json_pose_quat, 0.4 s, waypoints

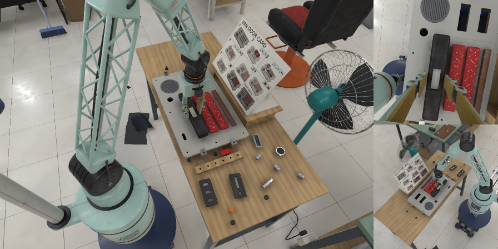R 263 -468 103, 0 0 -100, 1 -100 0, 55. Base. Camera -403 -177 1036, 53 -20 -82, -36 -93 0
{"arm": {"position": [0.263, -0.468, 0.103], "rotation": [0.002, -1.000, -0.004, -0.002], "gripper": 0.055}, "base": [0.000, 0.000, 0.000]}

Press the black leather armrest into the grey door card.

{"arm": {"position": [0.264, -0.468, 0.102], "rotation": [0.000, -1.000, -0.004, -0.001], "gripper": 0.042}}
